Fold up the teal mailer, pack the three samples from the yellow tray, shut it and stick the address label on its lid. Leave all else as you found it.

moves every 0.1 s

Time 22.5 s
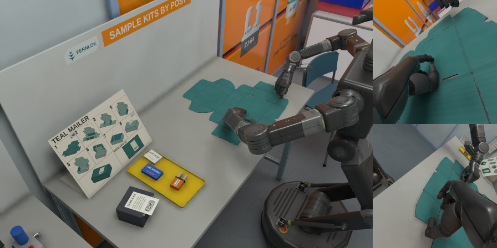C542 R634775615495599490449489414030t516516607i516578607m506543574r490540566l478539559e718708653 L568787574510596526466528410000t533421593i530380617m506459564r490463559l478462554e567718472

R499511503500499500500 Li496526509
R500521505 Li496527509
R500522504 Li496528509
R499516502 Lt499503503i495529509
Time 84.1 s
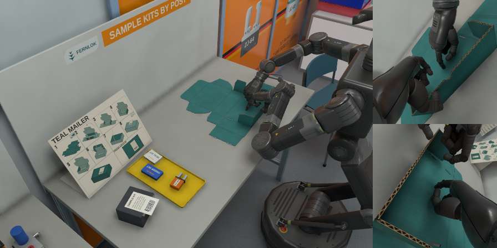C542 R588780609486599506437496422000t533578594i528611621m505540564r490538559l478537555e677709647 L591766577485599502564511424025t515479605i516422608m506456574r490460566l479461560e581745489

L494462493500505500500t501505501
Ri506479505 L484466487500511499500e483477481
L478482478500517498500t500503501
L474492472500520498500
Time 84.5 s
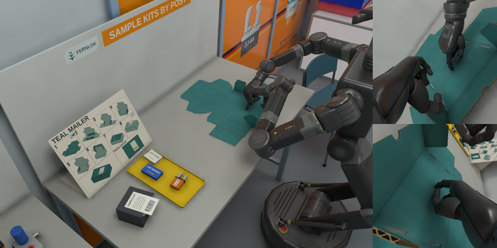C542 R587780609486599506437496422000t533578594i529611621m505540564r490538559l478537555e677709647 L587754572486599504553511416029t516483607i516422608m506456574r490460566l479461560e576738482

L474496471500521498500
Ri505479505 L475497472500521498500
L475497472500520497500
L474497472500520497500
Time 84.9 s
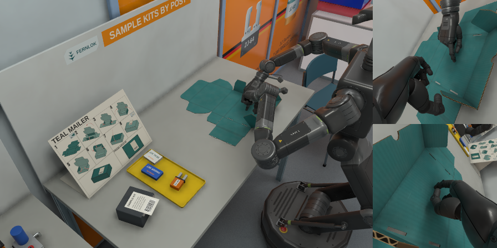C542 R587780609486599506437496423000t533578594i529610621m505540564r490538559l478537555e677709647 L576753561490599507527509404030t516484607i516422608m506456574r490460566l479461560e574729460

L474498473500520498500
Ri505479504 L473500474500521498500
L473502475500521498500
L472505477500520498500
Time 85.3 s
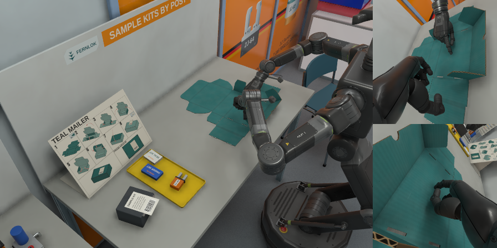C542 R587780609486599506437496423000t533578594i529610621m505540564r490538559l478537555e677709647 L565752551495599509499509400030t516484607i516422608m506456574r490460566l479461560e576720447

L472509479500520498500
Ri505479505 L473514483500520498500
L473517485500521498500
L473520487500521498500
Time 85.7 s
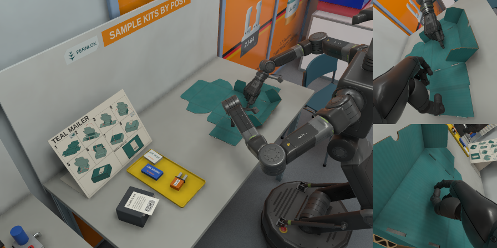C542 R587780609486599506437496423000t533578594i529609621m505540564r490538559l478537555e677709647 L554757544500600510472509405030t516484607i516422608m506456574r490460566l479461560e576721447

Ri506480505 L473521487500521498500
L478526490499520498500
L483531493499518499500
Ri505480504 L490535496499511500500
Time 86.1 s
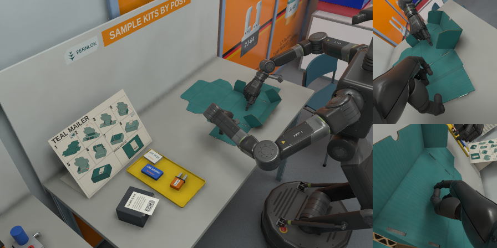C542 R587780609486599506437496423000t533578594i529609622m505540564r490538559l478537555e677709647 L545768540506599509447511416030t516484607i516422608m506456574r490460566l479461560e573725457

L496533498500504500500
Ri505481504 L500522499
Ri505480504
hold
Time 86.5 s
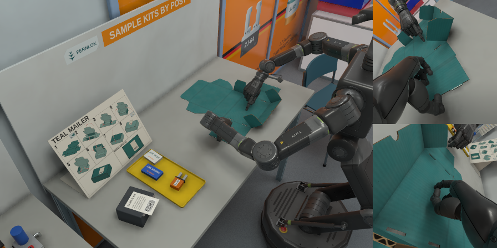C542 R587780609486599506437496423000t533578594i529609622m505540564r490538559l478537555e677709647 L544777539506599509444511418030t516484607i516422608m506456574r490460566l479461560e574729459

Ri505481504
hold
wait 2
L501499501
hold
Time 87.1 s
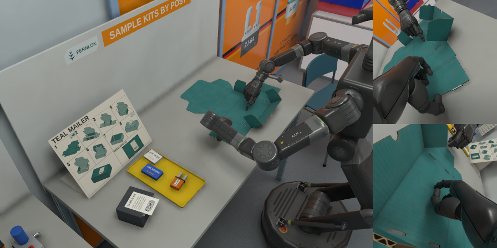C542 R587780609486599506437496423000t533578594i529609621m505540564r490538559l478537555e677709647 L545777539506599509444511418030t516484607i516422608m506456574r490460566l479461560e574729459

hold
hold
L496509502500501500500
L493518503
Ri504481504 L495520503499501500500
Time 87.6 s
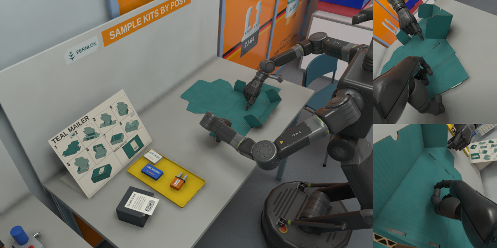C542 R587780609486599506437496423000t533578594i529609621m505540564r490538559l478537555e677709647 L543780540506599509443511418030t516484607i516422608m506456574r490460566l479461560e574730461

L498515502
Ri504482504 L501508503
L504504506
L507504510
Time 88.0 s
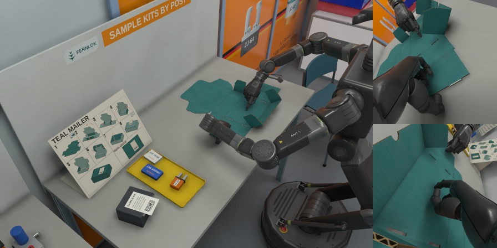C542 R587780609486599506437496423000t533578594i528610621m505540564r490538559l478537555e677709647 L543783541505600508443510418030t515484607i516422608m506456574r490460566l479461560e574731463

L507503511t501500500
L505499509
L505495508e498497500
L505489508t501496499
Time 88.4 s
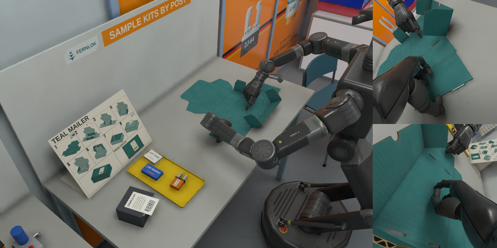C542 R587780608486599506437496422000t533578594i528609621m505540564r490538559l478537555e677709647 L544782543505600507443509418033t516488608i516422608m506456574r490460566l479461560e574731464

L506484508
L507484509t500494498
L508486512t500493497
Ri505483505 L510486515t500492496
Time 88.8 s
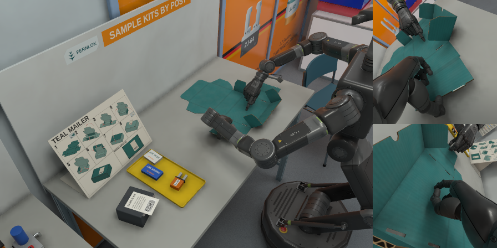C542 R587780608486599506437496422000t533578594i528608622m505540564r490538559l478537555e677709647 L545777543505600507443509418034t516488609i516422608m506456574r490460566l479461560e573729463

L512484517
Ri506484504 L514483521t499490495
L514485522t499491495
L514490521
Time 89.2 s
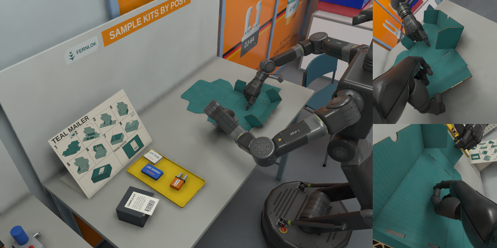C542 R587780608486599506437496422000t533578594i529607623m505540564r490538559l478537555e677709647 L548768548505600508443509418028t517483606i516422608m506456574r490460566l479461560e572727464

Ri505485503 L511496517t498495497
Ri505486503 L502500504t499499499
L491496492t499502500
L486487497502501502500t499503501
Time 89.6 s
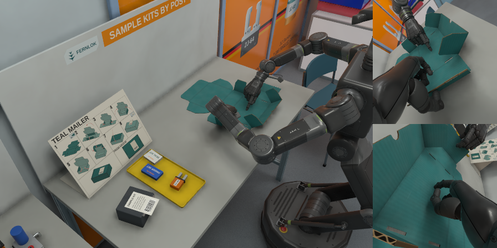C542 R588780609486599506437496422000t533578594i529611621m505540564r490538559l478537555e678709647 L550767551506600507443509419024t516478604i516422608m506456574r490460566l479461560e572727465

L484480513504502504500t499504501
L480485529504503505500t500504501
L475497536504503505500t500504501
L472504540504503505500t500503500
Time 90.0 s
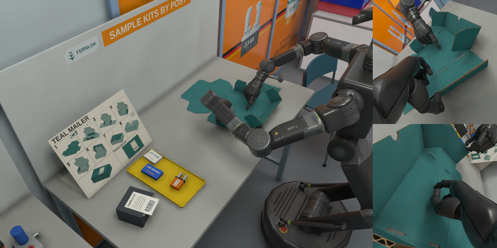C542 R588780609486599506437496422000t533578594i529609621m505540564r490538559l478537555e677709647 L542762559500599513439511421029t516483606i516422608m506456574r490460566l479461560e569725475

L472508539504503505500t500502500e494492546
L477519531503503506500
L483529521503502506500
L491534510503502505500
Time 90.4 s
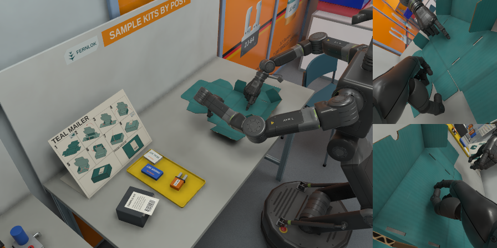C542 R588780609486599506437496422000t533578594i529610621m505540564r490538559l478537555e677709647 L534768573495598518436511424030t516484607i516422608m506456574r490460566l479461560e569724492

L496530503503501504500
L499519499
Ri504485504 L499508499501500501500
hold
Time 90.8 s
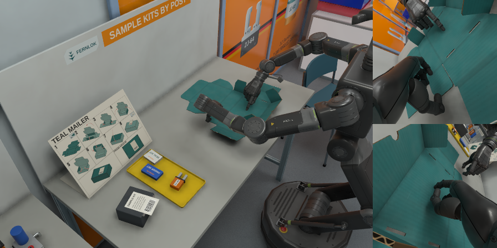C542 R588780609486599506437496422000t533578594i529610621m505540564r490538559l478537555e677709647 L533776574492597521434511425030t516484607i516422608m506456574r490460566l479461560e570727493

hold
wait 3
L499500498
hold
hold
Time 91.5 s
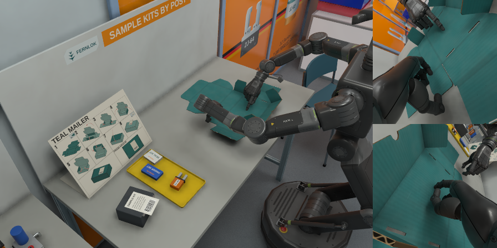C542 R588780609486599506437496422000t533578594i529610621m505540564r490538559l478537555e677709647 L533777574491597521434511425030t516484607i516422608m506456574r490460566l479461560e570727493

Ri503485505
hold
hold
Ri503484504 L500510500
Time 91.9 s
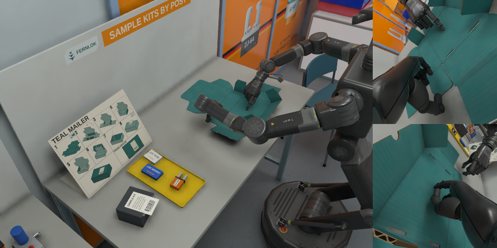C542 R588780609486599506437496422000t533578594i529610622m505540564r490538559l478537555e677709647 L533777574491597521434511425030t516484607i516422608m506456574r490460566l479461560e570727493

Ri503483504 L500518501
L500520500
Ri504485503 L500514501
Ri504486503 L501508503
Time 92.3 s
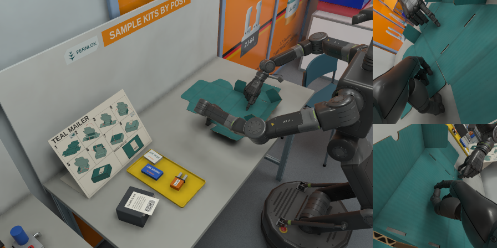C542 R588780609486599506437496422000t533578594i529610622m505540564r490538559l478537555e677709647 L533783574491597522434511425030t516484607i516422608m506456574r490460566l479461560e572730495

L504504506
Ri504485504 L506504509
L506504510t501500500
L505500509501501500500
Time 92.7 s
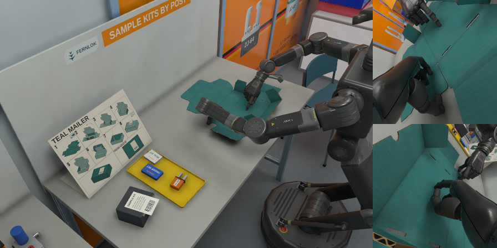C542 R588780609486599506437496422000t533578594i528609621m505540564r490538559l478537555e677709647 L534783576490597521435510425032t516486607i516422608m506456574r490460566l479461560e572730496

L506496508
L506490508501501499500
Ri505487504 L506484508t500496498
L506483509t499494498
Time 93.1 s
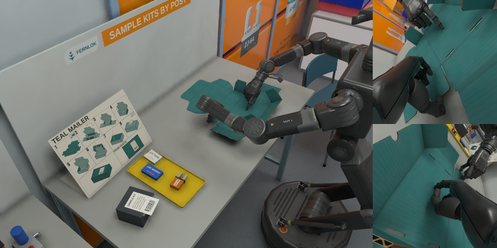C542 R587780609486599506438496422000t533578594i529609622m505540564r490538559l478537555e677709647 L535779577491597521434510425034t517488609i516422608m506456574r490460566l479461560e572729495

L507485510t499493497
Ri504488503 L509484514t499492496
L512480518t499491496
L515480521t499492496e498493505
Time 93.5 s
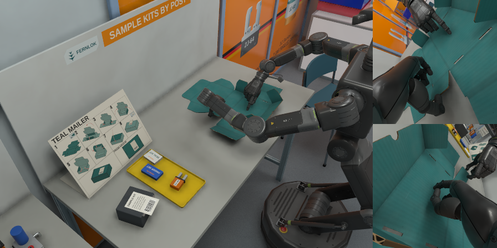C542 R588780608486599506438496422000t533578594i530607622m505540564r490538559l478537555e678709647 L537771580490597522434510425030t515484607i516422608m506456574r490460566l479461560e571727495

Ri503490502 L516484523e498494507
L517490526
Ri503491502 L517497527
L516506525t502501500
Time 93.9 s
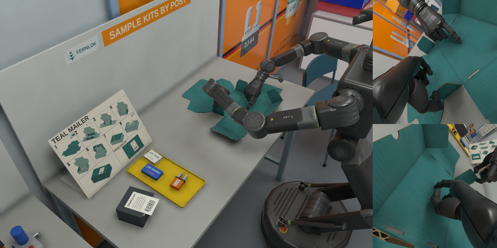C542 R588780609486599506437496422000t533578594i529610621m505540564r490538559l478537555e678710647 L544765590490597522434510426023t514478604i516422608m506456574r490460566l479461560e570725499

Ri503488504 L515514523t502503501
L514515524t502504501
L515512525t501504501
L515516524t500504501
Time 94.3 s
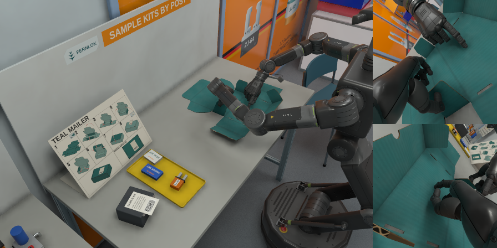C542 R588780609486599506438496422000t533578594i529610621m505540564r490538559l478537555e678710647 L551771599491597522434511426028t517482606i516422608m506456574r490460566l479461560e573727506

L513522521
L509526516t500503500
L505523510
Ri502487504 L498501498
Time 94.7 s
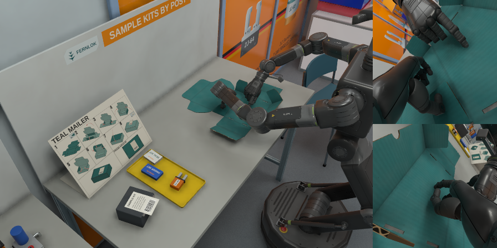C542 R588780609486599505438496422000t533578594i530610621m505540564r490538559l478537555e678710647 L555780605491597522434511426030t516485607i516422608m506456574r490460566l479461560e577730512

L492479488
L485470479t499501500e488488480
L483476475t499500500e489488479
L481485473
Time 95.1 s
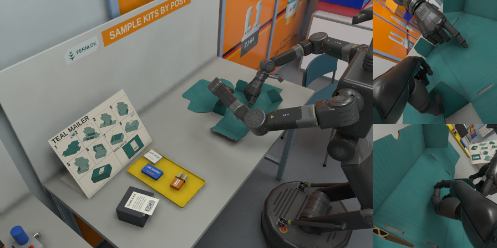C542 R588780609486599506438496422000t533578594i529610621m505540564r490538559l478537555e677709647 L549769597491597522434511426031t516485607i516422608m506456574r490460566l479461560e573727505

L482494473t500497499i500502499
L480502480500497500500t501495499i501504499
L477508488499495500500i501505500
Ri502488504 L475512492498493501500t501495500i501505501
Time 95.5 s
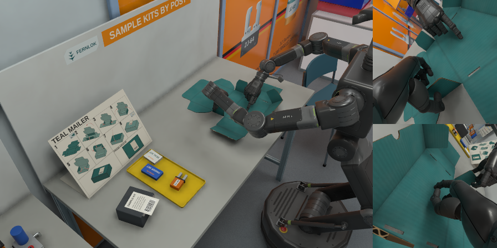C542 R588780609486599506438496422000t533578594i529610621m505540564r490538559l478537555e678710647 L540770590490597521437510423024t516480606i517426607m506456574r490460566l479461560e571726501

L477511494498494501500i500505500
L485508496499496501500i500503500
L493503498t500498500
hold
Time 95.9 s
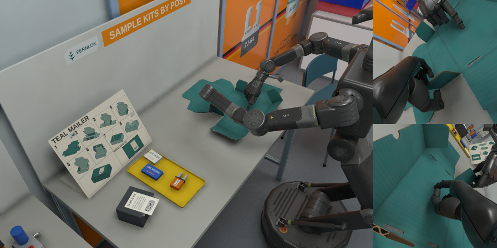C542 R588780609486599505438496422000t533578594i529610622m505540564r490538559l478537555e678710647 L536773589488597519441508420019t517477606i517430608m506456574r490460566l479461560e571725503

Ri502488503 Lt500499499i501504499r500500499l500500499
Lt500499500i500501500r499500500l500501500
Lt501497500i501505500r499500500
Ri501488503 Lt500496501i500504501r500500501
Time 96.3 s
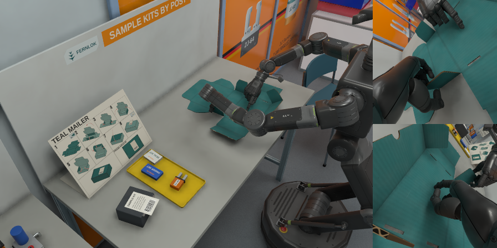C542 R588780609486599505438496422000t533578594i529610621m505540564r490538559l478537555e678710647 L535773589488597519441508420015t517475606i518433608m506456574r489460566l478461560e571725503

Li500505500l501500500
Lt500497500i500505500
Lt501497500i501505500
Ri502487504 Li501505500
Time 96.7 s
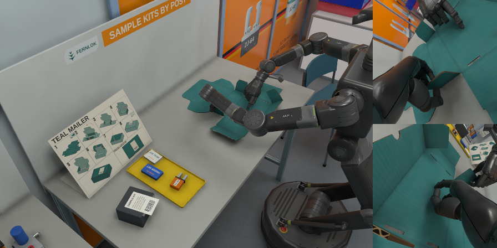C542 R588780609486599505438496422000t533578594i528610621m505540564r490538559l478537555e678710647 L536773589488597519441508420008t517471607i518439608m506456574r490460566l479461560e571725503

Lt500497500i500505500
Lt500497500i500505500
Lt500496500i501505500
Lt500496500i501505500
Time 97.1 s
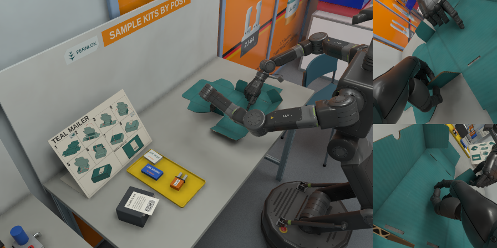C542 R588780609486599505438496422000t533578594i528610621m505540564r490538559l478537555e678710647 L536773589488597519441508420002t518467607i519444608m506456574r490460566l479461560e571725503

Lt500496500i501505500
Lt500496499i500504499
Ri502486505 Lt501496497i501505497m500500499r500500499l500500499
Lt501488492i502510492m500500497r500500497l500500498
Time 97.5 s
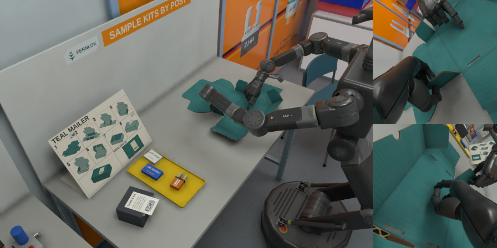C542 R588780609486599505438496422000t533578594i528610622m505540564r490538559l478537555e678710647 L535773589488597519441508420000t518465606i520449607m506456574r490460566l479461559e571725503

Ri502487504 L500499499t503481486i504516486l500500497
L502496498501500501500t503479486i504518485m500500497r500500497l501500497
Ri502488504 L504493495502499502500t503478486i505520485m500500497r500500497
Ri502487504 L508490492503499504500m500500497r500500497l501499497
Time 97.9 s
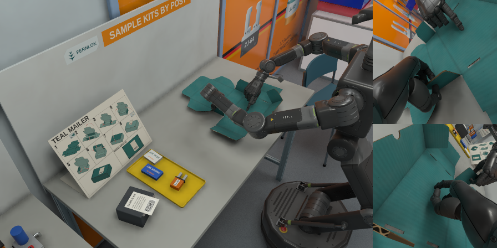C542 R588780609486599505438496421000t533578594i529611621m505540564r490538559l478537555e678710647 L537771588485597521441508420000t518464606i519450607m506455570r490460562l479461556e571726500

L512488489504499505500t503478485i505520484m500500497r500500497
Ri502487504 L516488489504500506500t503477484m500500497r500500497l500500498
L518490488505500506500t503477483m500500497r500499497l500500498
L521491488505500506500
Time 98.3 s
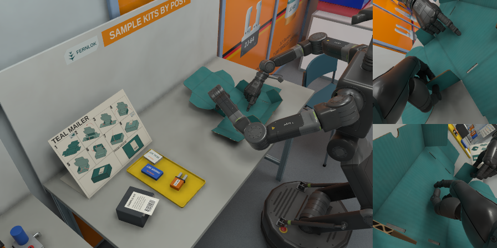C542 R588781608487599505439496421000t533578594i532614620m505540564r490538559l478537555e677710647 L542767584476593527441508420000t518464607i519451608m506453568r490460559l479460553e571730487

Ri499485505 L523495486504500505500i505519482m500500497r500499498l500499498e504504466
Ri498484505 L524499486504500506500
Ri497482506 L523505485504500506500
L522511486504501505500m500501498r499499499l500499499
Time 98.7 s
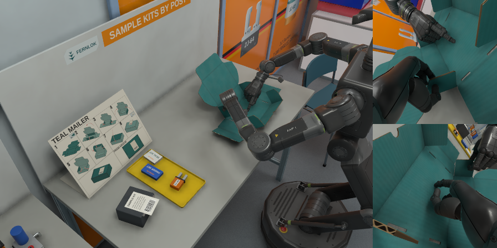C542 R588781608487599505439496421000t533578594i531615619m505540564r490538559l478537555e677710647 L550766579468589533440508420000t517463607i519450608m506453565r491459557l479460552e572731474

Ri497480506 L520516487503501504500
Ri497479506 L516519490502501504500
Ri497478506 L511520492501500503500t504478485i505520481m500501499r500498499l500499500
Ri497477506 L508521494501500502500
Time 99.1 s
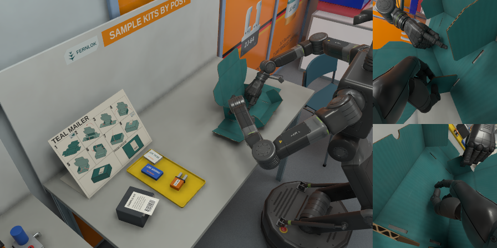C542 R589780607487599506439496421000t533578594i529613620m505540564r490538559l478537555e677710646 L556768574462585538440508421000t516463605i519449608m506455563r490458556l478458551e575734465

Ri498476506 L504519497500500501500
Ri498476506 L500516499
Ri499475506
hold
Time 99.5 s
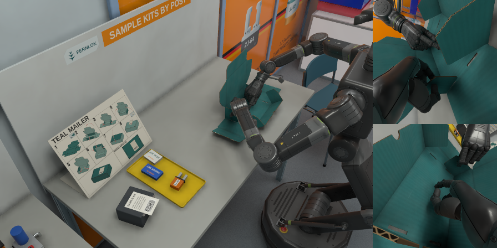C542 R589780607487599506439496421000t533578594i529612620m505540564r490538559l478537555e677710646 L558770574461584539440509421000t516463605i519449608m506455563r490457556l478458551e576735463

Ri498474506 Li505520483
R503517504507500494500i498474506
R502500505503499495500i498473506
R502479507499498496500
R502460507495497498500e507483507
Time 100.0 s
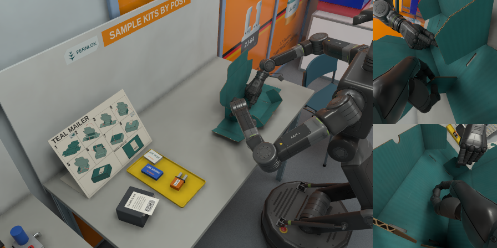C542 R589778608489599503440495420000t533578594i527591626m505540564r490538559l478537555e678710647 L557771574461584538440508421000t516462605i519449608m506455563r490457556l478458551e576735463

R503448505491497500500i500501500e510481508
R514449505489498500500i501514498
R526457506489498501500i501517497
R539469508488498501500i501513497 L501507499
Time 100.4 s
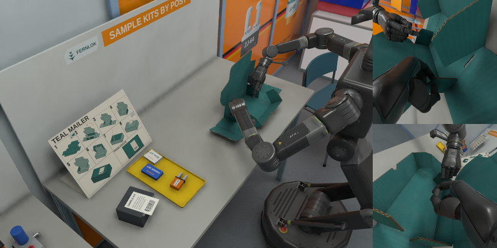C542 R594758610487599488443483420000t533578594i528599625m505540564r490538559l478537555e687704651 L556771574462584538440509421000t516462605i519449608m506455563r490457556l478458551e576735464

R546478509487497501500i501511497
R550485510487497501500
R547487508488498501500
R531492505492499501500e531500503
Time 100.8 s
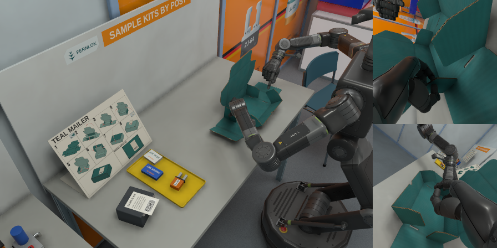C542 R614751612485595472446468422000t533578594i529610622m505540564r490538559l478537555e707706654 L556771574461584538440508421000t516462605i519449608m506455563r490457556l478458551e576735463

hold
hold
R499500500
hold
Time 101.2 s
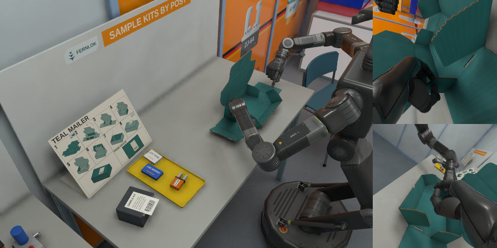C542 R616750612485594469447465423000t533578594i529610622m505540564r490538559l478537555e710706654 L556771574462584538440509421000t516462605i519449608m506455563r490457556l478458551e576735463

Rt501501500i500502499m500499501
Rt509506498i499508496m500497515r500498504l500500501
Rt518513494i499520488m499520552r499503535l500499517
Rt520519487i498525483m499576558r495543561l492518544
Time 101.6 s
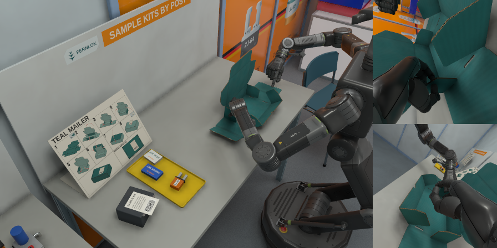C542 R617750612485594469447465423000t542583594i528618617m505537583r490534567l478536558e710706654 L556771574461584538440508421000t516462605i519449608m506455563r490457556l478458551e576735463

Rt515521481i498524481m499612523r492601539l482563543
Rt506515484m500595488r493600510l478583515
Rt501508490r497563483l487564492
Rt498502498i500503496r500518488l498528486
